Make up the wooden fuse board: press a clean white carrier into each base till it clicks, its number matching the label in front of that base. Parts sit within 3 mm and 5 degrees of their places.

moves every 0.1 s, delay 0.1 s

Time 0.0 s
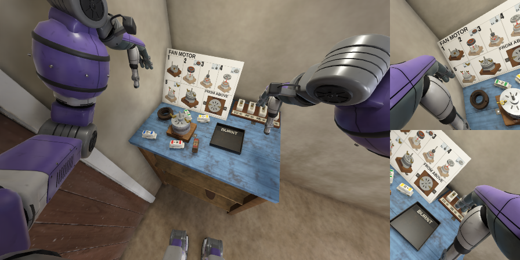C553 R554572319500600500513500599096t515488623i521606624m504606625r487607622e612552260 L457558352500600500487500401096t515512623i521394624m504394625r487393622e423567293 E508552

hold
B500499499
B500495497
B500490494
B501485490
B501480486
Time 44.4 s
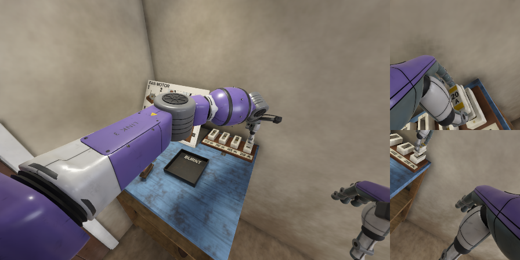C535 R579576277500600500551500586096t515488623i521606624m504606625r487607622e615555204 L567595372500600499452499413033t516486624i515422625m506455563r490457556e489538316 E531535

L500506500
L500506500
L500506500
L500507500
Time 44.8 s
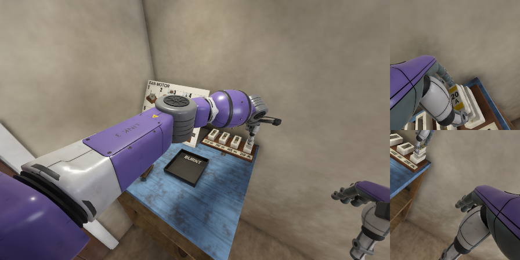C535 R579576277500600500551500586096t515488623i521606624m504606625r487607622e615555204 L567597373500600499451499413033t516486624i515422625m506455563r490457556e489539316 E531535

L500508500
L500510500
L500509500
L499510500
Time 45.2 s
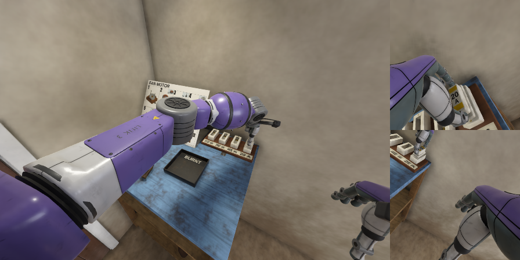C535 R579576277500600500551500586096t515488623i521606624m504606625r487607622e615555204 L568598373500600499451500413033t516487624i515422625m506455563r490457556e490540316 E531535

L499512500
L499514500
L499514500
hold
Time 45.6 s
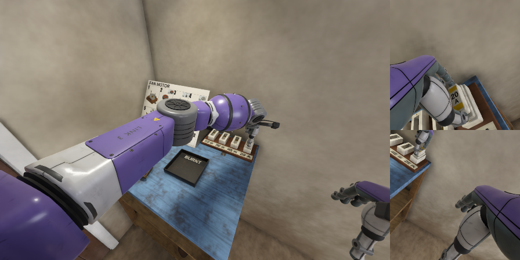C535 R579576277500600500551500586096t515488623i521606624m504606625r487607622e615555204 L568600373501600500451500413033t516487624i515422625m506455563r490457556e490541316 E531535

L499508500
L499506500
L499504500
L499501500
L499499500
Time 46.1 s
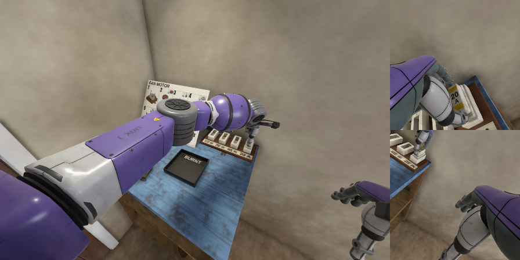C535 R579576277500600500551500586096t515488623i521606624m504606625r487607622e615555204 L567600373500600499451499413033t516486624i515422625m506455563r490457556e489541316 E531535

L499498500
Le499495501
hold
hold
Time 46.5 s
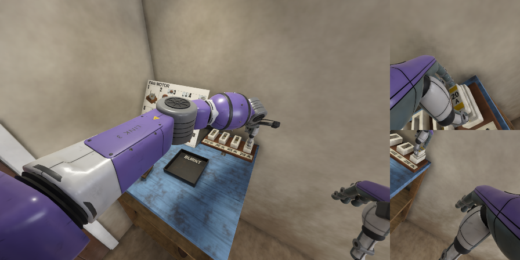C535 R579576277500600500551500586096t515488623i521606624m504606625r487607622e615554204 L567599372500600499451499413033t516486624i515422625m506455563r490457556e489539316 E531535

hold
Lt501484498i501516498
Lt500497500i500503500
Lt500501500i500499500
Lt500502500i500499500
L500499500t500502500i500499500
Lt500502500i500498500
Lt500506500i500493500m500501503r500501503
